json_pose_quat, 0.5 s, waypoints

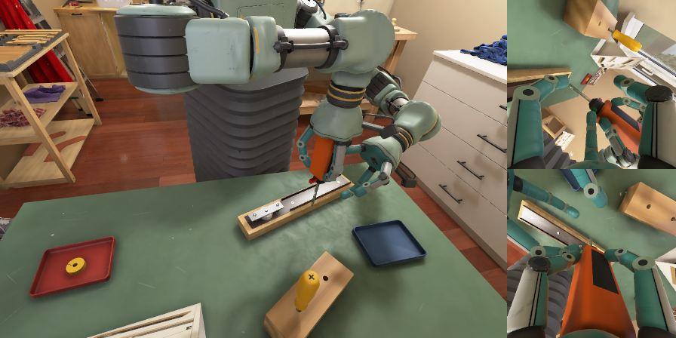R 476 -127 224, 0 0 -100, -9 -100 0, 41, tips 0 -26 145, 26 15 146, -25 15 146. L 519 -84 175, -9 -90 -42, 84 -29 45, 76, tips 0 46 146, 40 -23 146, -40 -23 146. Base. Camera 680 -503 558, -56 49 -66, 63 78 4
{"right": {"position": [0.476, -0.127, 0.224], "rotation": [0.001, 0.999, -0.044, 0.001], "gripper": 0.041, "thumb": [0.000, -0.026, 0.145], "index": [0.026, 0.015, 0.146], "middle": [-0.025, 0.015, 0.146]}, "left": {"position": [0.519, -0.084, 0.175], "rotation": [0.451, 0.749, 0.387, -0.292], "gripper": 0.076, "thumb": [0.000, 0.046, 0.146], "index": [0.040, -0.023, 0.146], "middle": [-0.040, -0.023, 0.146]}, "base": [0.000, 0.000, 0.000]}

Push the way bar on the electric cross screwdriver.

{"right": {"position": [0.476, -0.126, 0.225], "rotation": [-0.002, 0.999, -0.047, -0.001], "gripper": 0.026, "thumb": [0.000, -0.004, 0.135], "index": [-0.008, 0.000, 0.127], "middle": [0.008, 0.000, 0.127]}, "left": {"position": [0.521, -0.066, 0.176], "rotation": [0.451, 0.749, 0.392, -0.286], "thumb": [0.000, 0.045, 0.146], "middle": [-0.040, -0.023, 0.147]}}
